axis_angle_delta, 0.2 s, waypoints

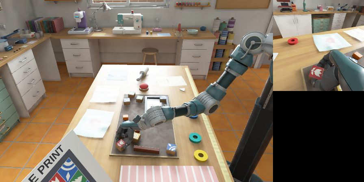R 591 -523 36, 54 -7 -84, -12 -99 0, 21, tips 15 21 124, 15 71 125, 6 44 67, -10 40 60, -21 39 54. Base. Camera 1010 -97 702, -66 -52 -54, -61 79 -2

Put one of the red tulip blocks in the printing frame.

position: 0.0 0.0 1.1; gripper: 0.7; thumb: 0.1 1.5 -0.3; index: 0.2 -1.3 -0.3; middle: 0.0 0.0 -0.2; ring: 0.0 0.1 -0.2; little: 0.0 0.1 -0.2
base: 0.0 0.0 0.0
